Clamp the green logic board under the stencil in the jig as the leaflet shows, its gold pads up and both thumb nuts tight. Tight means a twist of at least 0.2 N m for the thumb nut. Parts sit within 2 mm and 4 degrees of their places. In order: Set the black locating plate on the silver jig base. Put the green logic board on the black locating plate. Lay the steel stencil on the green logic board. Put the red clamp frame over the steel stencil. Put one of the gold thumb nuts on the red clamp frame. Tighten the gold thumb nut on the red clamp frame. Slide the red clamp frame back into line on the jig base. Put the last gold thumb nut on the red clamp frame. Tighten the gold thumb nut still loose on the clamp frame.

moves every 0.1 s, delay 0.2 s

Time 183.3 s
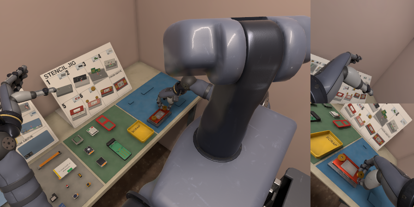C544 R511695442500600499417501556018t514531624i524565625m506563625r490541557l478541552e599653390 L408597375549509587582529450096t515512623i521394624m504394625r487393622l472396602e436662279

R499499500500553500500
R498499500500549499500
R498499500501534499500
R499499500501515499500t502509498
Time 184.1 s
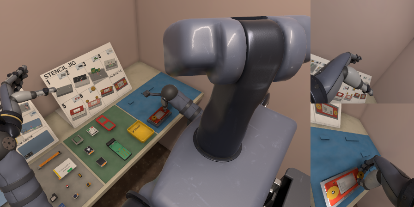C544 R510695442500600500506500600018t514530624i524564625m506563625r490543556l478542551e572674373 L409597375549509586582529450096t515512623i521394624m504394625r487393622l472396602e436662279

R499499500500497500500t500500499i500501500m500500499
R500500500500492500500t500499500i500502500m500501500
R500500500500486500500t500498500i500503500m500503500
R500500500500474500500t500497500i500504500m500504500
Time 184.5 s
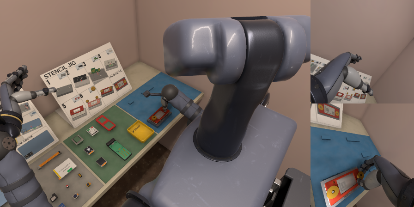C544 R510695442500600500503500600020t514529624i524565625m506564625r490543556l478542551e572673374 L408597375549509587582529450096t515512623i521394624m504394625r487393622l472396602e436662279

R501500500500459500500t500495500i500505500m500506500r500498502l500499502
R502500500500451500500t501495500m500505500r500499504l501498503
R502500500500449501500r500497505l501498506
R501500500499448501500r500499506l500500504
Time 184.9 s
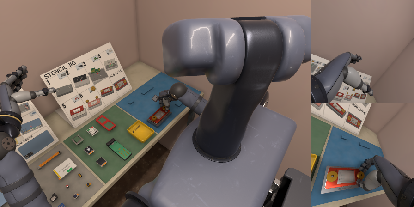C544 R510695442501600500455500589030t514525624i524570625m506569625r490542557l478541552e585668377 L408597375549509587582529450096t515512623i521394624m504394625r487393622l472396602e436662279

R500499500499448500500l500500503e524457539
R500499501500449501500r500501503l500500502
R500499501499450501500r500500502e494476530
R501499502499451501500r500500502l500500501
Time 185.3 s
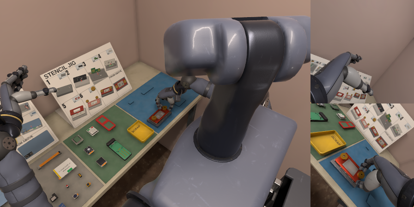C544 R510695442501600500405501530034t515522624i524571625m506571625r490540564l478540557e600650393 L409597375549509587582529450096t515512623i521394624m504394625r487393622l472396602e436662279

R500500501499450501500l500500501
R500500500500448500500
R499500500500448500500l500499501
R499500500499449500500t500504500i500495500m500496500
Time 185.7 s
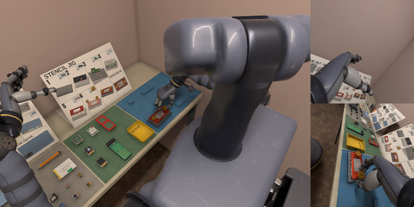C544 R511695442500600501410500456034t515522624i524571625m506571625r490540566l478540559e593643406 L409597375549509587582529450096t515512623i521394624m504394625r487393622l472396602e436662279

R500499500499448500500
R500499500500459499500t500504500i500495500m500496500
R500499500500478499500t500504500i500496500m500496500
R500500500500496499500m500496500e498495504
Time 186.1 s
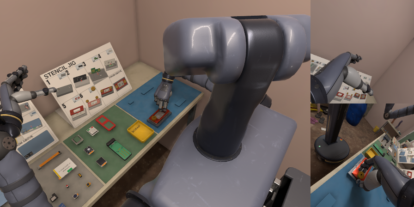C544 R510695442499600500460500408028t515525624i524567625m506568625r490541566l478539559e575642415 L408597375549509587582529450096t515512623i521394624m504394625r487393622l472396602e436662279

R501500500500511499500t500501500i500499500m500499500e511494502
R501500500500526500500t501505499i499497499m500499499
R501500499500542500500t501511497i499494498m500496498r500500497l501500497
R501500499500551500500t502516495i498491497m500492497e544503480
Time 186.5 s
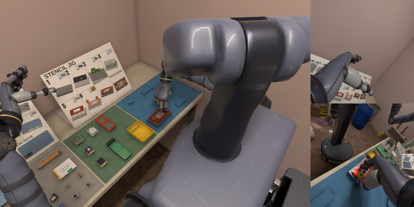C544 R510695442500600500465500406022t515528624i524564626m506565625r490541566l478539559e572640417 L408597375549509587582529450096t515512623i521394624m504394625r487393622l472396602e436662279

R501499500500554500500t502516495i498491497
R500499500500553501500t503516495m499492497r500500497l501501498
R500499500501551501500l501501498
R499499499500549500500t503515495r499500497l500500498e527507474
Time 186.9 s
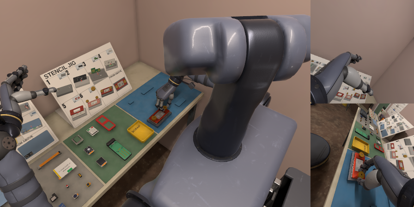C544 R511695442501600500410501457018t514531623i524563625m507565625r491540563l479539557e590641410 L409597375549509586582529450096t515512623i521394624m504394625r487393622l472396602e436662279

R499499499500548501500t502514496r499500497l500500498e509536460
R500499500501550501500t502513496i499492498m500494498l500500498e497546455
R500499500501552500500i499493498r500501497l500501498
R499499500500553499500t502512496l500501498e473543463
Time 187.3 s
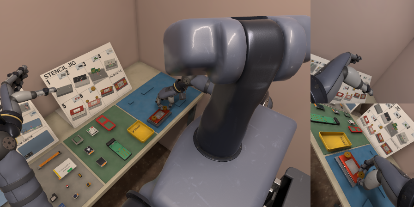C544 R510695442500600499405500530017t515531623i523563625m505564624r490540559l479540554e601646397 L409597375549509586582529450096t515512623i521394624m504394625r487393622l472396602e436662279

R499499500500554499500t502511497m501495498
R500499500500554499500i499493498r500501499l500501499
R500499500500551499500t501510497i499494498m500496498
R499499500500543499500t501507498i499496499m500497499
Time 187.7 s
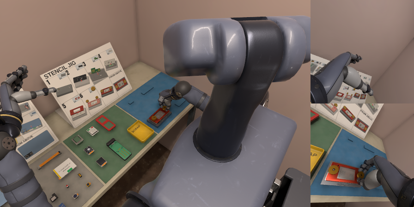C544 R510695442500600499447500585017t515531623i524563625m506564624r490541557l478541552e591664380 L408597375549509587582529450096t515512623i521394624m504394625r487393622l472396602e436662279

R499499500501523499500t500502500i499499500m500499500
R500499500500503499500t500499500i500501500m500501500r500499500l500499500
R501499500500489499500t501498500i500503500m500502500
R501500500500479500500t501497500i500504500m500503500
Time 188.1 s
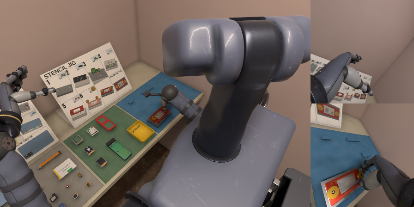C544 R510695442500600500504500600019t514530624i524563625m506564625r490542556l478542551e572674373 L408597375549509587582529450096t515512623i521394624m504394625r487393622l472396602e436662279

R500500500500466500500t500496500i500505500m500505500r500500501l501500501
R500500499500454500500t500495500i500505500r500500503l501499503
R501500499500449500500m500503500r500499503
R501500500499448500500r500499506l500499506
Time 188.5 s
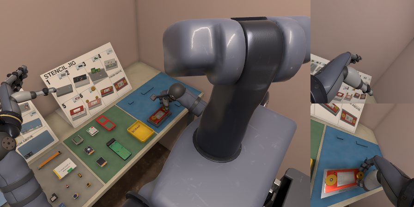C544 R510695442501600500464500593028t515526624i524568625m506569625r490541557l478541552e582670376 L408597375549509586582529450096t515512623i521394624m504394625r487393622l472396602e436662279

R500500500499448501500
R500500500499449501500r500500504e517458538
R500500501499450501500m500501500l500500502
R500499501499450501500r500500502e487483529
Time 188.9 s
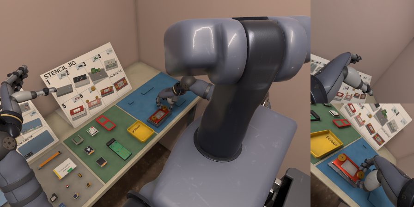C544 R510695442501600500412501548033t515523624i524571625m506571625r490540563l478539557e600652391 L409597375549509587582529450096t515512623i521394624m504394625r487393622l472396602e436662279

R500499501499449501500l501500501
R500499500499449501500
R500499501500449501500
R499500500500448500500t500503500i500496500m500497500
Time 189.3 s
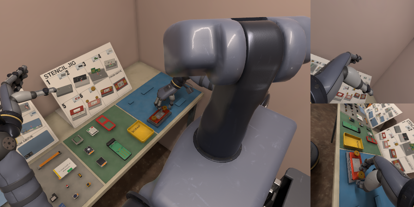C544 R511695442501600500407501464034t515523624i524571625m506571625r490540566l479539559e595643404 L409597375549509587582529450096t515512623i521394624m504394625r487393622l472396602e436662280

R499500500499448500500t500504500i500495500m500496500
R499499500499452500500
R499499500500468499500t500503500i500495500m500496500
R500499499500487499500t500503500m500496500
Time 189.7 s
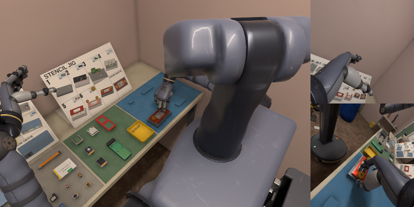C544 R510695442499600500459500409027t515526624i524567625m506568625r490540566l479539559e577643414 L408597375549509587582529450096t515512623i521394624m504394625r487393622l472396602e436662280

R501500499500504499500i499500500m500496500
R501500500500518500500t500503501
R501500500500534500500t500504499i499496499
R501501500500547500500t501512497i499491498m500495498r500501498l500500497
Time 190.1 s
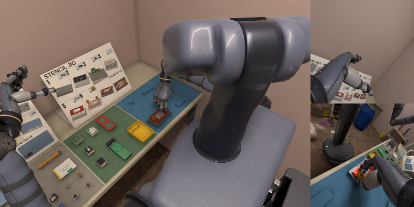C544 R510695442500600500470500405022t515528624i524565625m506564625r490540566l479539559e571642416 L408597375549509587582529450096t515512623i521394624m504394625r487393622l472396602e436662280

R501500499500553500500t502518493i499489497m500491496r500500497
R501499500500554500500t502515495i499492497m500492496r500500497
R500499500500553501500i499491498m499491497r500500497l501500498e540499475
R499499499500552501500t502512497i499492498r500500497l501501498e531507471
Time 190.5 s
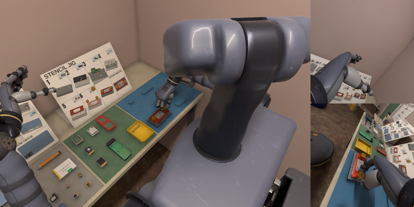C544 R511695442501600500415501447018t514531623i524562625m506564625r490540563l479539557e587643410 L408597375549509586582529450096t515512623i521394624m504394625r487393622l472396602e436662280

R499499499501552501500r500500497l501501498e514528460
R500499499501552500500t502511497i499494498m500493497r500500497l500500498e500540455
R500499500500552500500t502509498i499496499m500496499l500500498
R500500500500553500500t502508498r499501498l500500498e477539461
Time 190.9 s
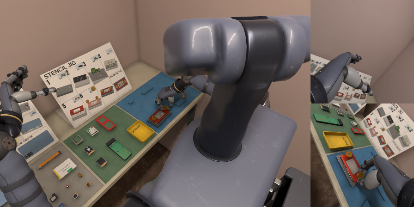C544 R510695442500600500403500524018t514530624i524562625m506563625r491540560l479540554e599648396 L409597375549509586582529450096t515512623i521394624m504394625r487393622l472396602e436662279

R501499500501554499500t502507498i499496499r499501498l500501498
R500499500501554499500t502506498i499496499 L501500500
R500500500500552499500t501505499m500496498r500501499l500501499
R499499500500547499500t500505499i499496499m501497499r500502500
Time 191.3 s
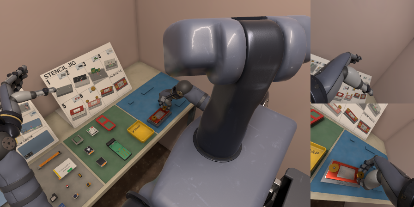C544 R510695442499600500442500582018t515530624i524563626m506564625r490540558l479540552e590665379 L408597375549509587582529450096t515512623i521394624m504394625r487393622l472396602e436662279

R499499499500530499500l500500501 L500500500
R499499499500511499500
Rt501504499i499498499 L501499499
Rt501503500m500498499r500500501l501500501
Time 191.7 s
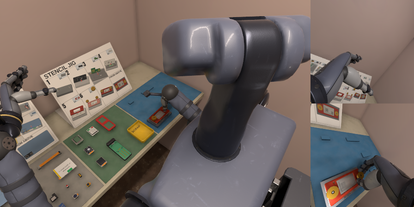C544 R510695442500600500506500600019t515529624i524562626m507564625r490542557l478541552e570675371 L408597375549509586582529450096t515512623i521394624m504394625r487393622l472396602e436662280

Rt501502500
R500500499500499500500t500501500i500499500m500499500l500500501
R500501499500497500500t500500499i501500500m500501500r500500499l499500499
R500500500500490500500t500498500i500502500m500502500
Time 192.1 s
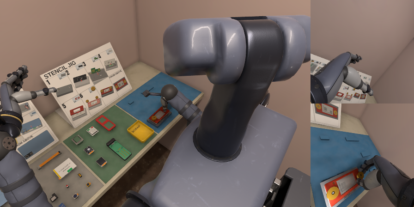C544 R510695442500600500506500600020t515529624i524563625m507564625r490542558l479541553e569675371 L408597375549509587582529450096t515512623i521394624m504394625r487393622l472396602e436662279

R500500500500483500500t500497500i500503500m500503500
R501501500500470500500t500496500i500504500m500504500
R501501500500457500500t500495500i500507500m500505500r500499502l501499502
R501499500500450501500r500499504l501500503
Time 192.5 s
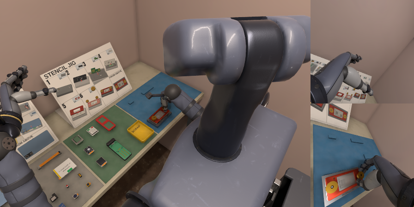C544 R510695442500600500485500599025t515527624i524566625m507567626r490542557l477541552e574674372 L408597375549509587582529450096t515512623i521394624m504394625r487393622l472396602e436662279

R501499500500449501500l501500504
R501500500500449501500l500500503
R500499501499448501500r500500502l500499502e523459540
R500499501499448501500r500500502l500500502
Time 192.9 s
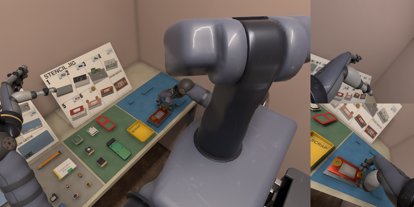C544 R510696442501600500421501562034t515523624i524572625m507571626r490541561l478541556e594662383 L409597375549509587582529450096t515512623i521394624m504394625r487393622l472396602e436662279

R500499502500449501500r500500502l500500502e492477534
R501499502500449501500r500500502
R500499501499449501500r500500502
R500499501499449500500l501499501
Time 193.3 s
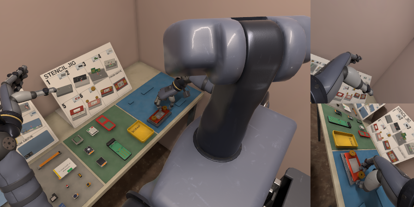C544 R511695442501600501401501488034t515522624i524572625m507571626r490541563l478540558e598647399 L409597375549509587582529450096t515512623i521394624m504394625r487393622l472396602e436662279

R499500500499448500500t500502500i500497500m500497500r500499502
R499500500500448500500t500505500i500495500m500494500l501499501
R499499500500450500500i500495500
R499499500500464499500t500504500i500494500m500495500
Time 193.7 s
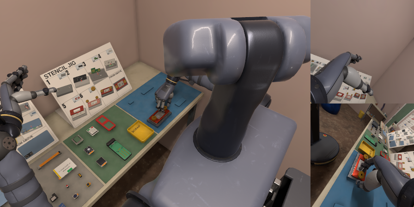C544 R510696442499600500439500421032t515523624i524570625m507570626r490540566l479539559e583644411 L409597375549509587582529450096t515512623i521394624m504394625r487393622l472396602e436662279

R500499500500483499500t500504500
R501499500500501499500t500500499i499499500e502494504
R501500500500515499500t500505499i499497499m499496498r500500499l500500499e514494500
R501500500500531500500t501511497i499494498m499494497r500500497l500500497
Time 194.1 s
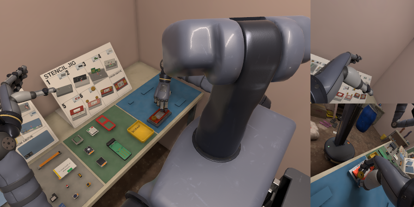C544 R510695442499600500477500403021t515529624i524565626m507564626r490540566l479539560e570643416 L408597375549509587582529450096t515512623i521394624m504394625r487393622l472396602e436662279

R501500500500546500500t501514496i499492497m499492496l501500497e539505483
R501500499500553500500t502515496m500493497r500500497
R501500499500554500500t503515496i499492498m500492498r500500497l501501497
R501499499500554501500m500492497r500500497
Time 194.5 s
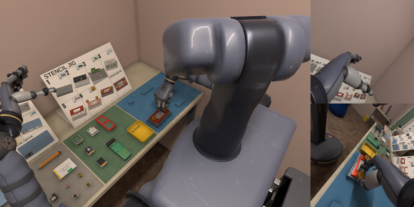C544 R510695442501600500431501428018t514531623i524564625m506563625r490540563l479539557e581642413 L408597375549509586582529450096t515512623i521394624m504394625r487393622l472396602e436662279

R500500499500553501500t503514496m500492497r500500497l500500498e536501474
R500500498500551501500t503512497i498493498m500493498r500500497l500500498e520521466
R500499498500550500500t502510497i498494498m500495498l500500498e508531462
R500500499500551500500t503508498i499495499r500501498l500501498e497534462
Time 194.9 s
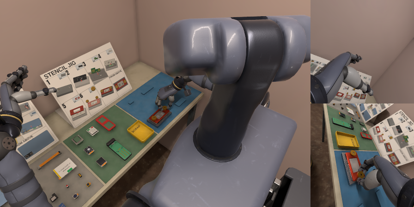C544 R510695442501600500400501500017t514531624i524563625m506562625r490540560l479540554e599642403 L409597375549509586582529450096t515512623i521394624m504394625r487393622l472396602e436662279

R499500499501553500500t503507498i499495499m500496498
R499500499501554500500i500496499r499501499l500501499
R499500499500555500500t502506498m500497499r499501499l500501499
R499499500500554500500
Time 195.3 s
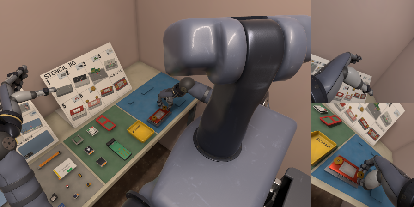C544 R510695442500600500429500570018t515530624i524564625m506563625r491541558l479541552e598656387 L409597375549509586582529450096t515512623i521394624m504394625r487393622l472396602e436662279

R499499500501550499500t502507498m500496499r500501499
R499499499501536499500t501504499i499498499m500498499
Rt500501500i500501500m500501500r500499500
R500499500500498500500t500499500i500502500m500502500r500499501
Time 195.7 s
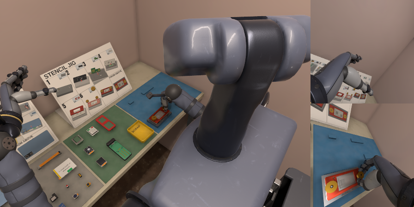C544 R510695442500600500497500600019t514530624i524563625m506563625r490542557l478542551e577672375 L408597375549509587582529450096t515512623i521394624m504394625r487393622l472396602e436662279

R500499500500487500500t501497500i500503500m500503500
R500500500500474500500t501496500i500504500m500504500
R501501500500460500500t501495500i500506500m500506500r500500502l500499502
R502500500500452500500l501498503
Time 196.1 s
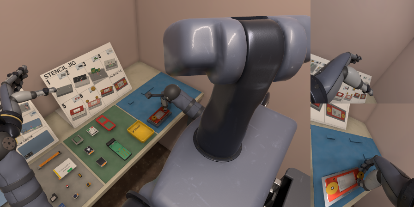C544 R510695442500600500488500599024t514527624i524566625m506566625r490541557l478542551e576672374 L409597375549509587582529450096t515512623i521394624m504394625r487393622l472396602e436662279

R502499500500449500500r500500504l500498505
R501499501500449501500t500499501r500500504
R500500501499450501500e525458536
R500500501499451501500r500500502l501500502
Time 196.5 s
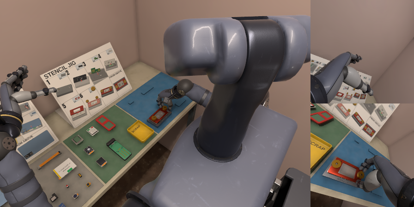C544 R510695442501600500425501566033t515523624i524572625m506571625r490540561l478539555e595660384 L409597375549509587582529450096t515512623i521394624m504394625r487393622l472396602e436662279

R500499501499451501500r500500502e497474531
R501499501500451501500r500500502l500500502
R500499501500450501500r500500502l500500502
R500499501499449500500r500500502
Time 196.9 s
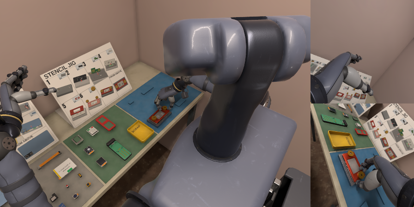C544 R510695442501600500400501506034t515523625i524572625m506571625r490540563l479539558e600644400 L408597375549509587582529450096t515512623i521394624m504394625r487393622l472396602e436662279

R499499501499448500500
R499500500499448500500t500506500i500495500m500495500
R499500500499449500500
R500499500500456500500t500506500i500495500m500495500
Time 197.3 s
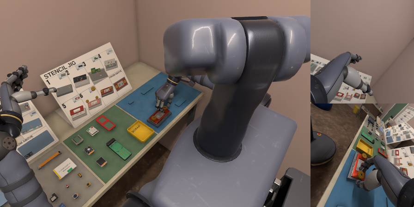C544 R511695442500600501425500434034t515523625i524572625m506571625r490540566l479539559e586642411 L409597375549509587582529450096t515512623i521394624m504394625r487393622l472396602e436662279

R500499500500473499500t500504500i500495500m500496500
R500500499500492499500t500504499i499498500m500498499
R500500499500508499500t501512497i499495499m500494498r500500498l500500498
R501500499500523500500t501517494i499494498m500493497r500500497l501500497
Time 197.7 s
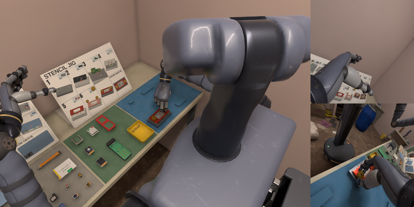C544 R510695443499600500477500403022t515529625i524566625m506566626r490540566l479539560e570642417 L408597375549509587582529450096t515512623i521394624m504394625r487393622l472396602e436662279

R501500500500539500500t502514495
R500500499500550500500t502513496r500500497l501501497
R500499499500554500500t502512497r500500497
R500499499500554501500t502513497m499493498l500500498e544500476
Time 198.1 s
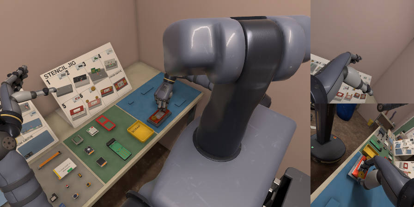C544 R510695442500600500438500421018t515531624i524564625m507565625r490540563l479539557e578642414 L408597375549509586582529450096t515512623i521394624m504394625r487393622l472396602e436662279

R500499499500553501500r500500497l500500498
R499499499500551500500e527512469
R499499499501551500500t501511497i499496499m500494498r500501497l500501498e508534458
R499499499501552500500t501509497i499497499m500495498l500501498e497541455
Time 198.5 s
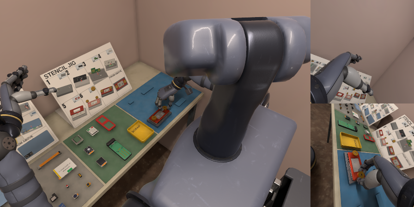C544 R511695442500600500402500481018t515531624i524564625m506565625r490540560l479540554e597642404 L409597375549509586582529450096t515512623i521394624m504394625r487393622l472396602e436662279

R500500500501553500500t501508498i500498500m500496499
R499500500501554500500t502507498r499501499l500501499e473540461
R499499500501555500500
R499499501500554500500r500502499
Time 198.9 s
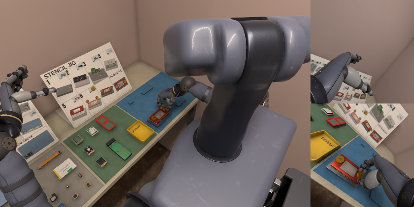C544 R510695442500600500424500564019t515531624i524564625m506565625r490541557l478541552e597657386 L408597375549509587582529450096t515512623i521394624m504394625r487393622l472396602e436662279

R499500501500551499500t501506498r500501500
R499499500500543499500i499498499l500500501
R499499500501525499500t501506499m500497499r500500501
Rt501507499l501499501
